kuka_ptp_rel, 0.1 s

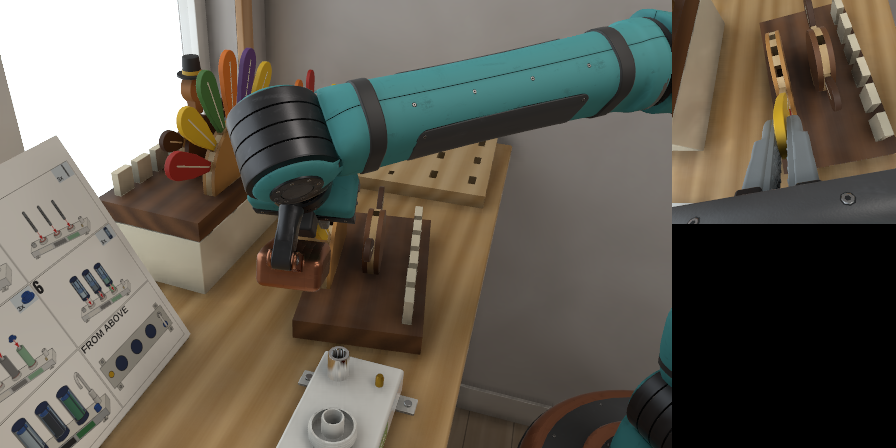R joints -37 7 91 -39 103 -64, 618 248 176, 10 -68 -72, -99 -16 0, 7. Base. Camera 395 855 554, 27 -82 -51, -95 -33 3

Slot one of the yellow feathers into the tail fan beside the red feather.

PTP_REL {A1 0.13, A2 -0.05, A3 0.24, A4 -0.01, A5 -0.24, A6 0.02}
GRIP(0.3)
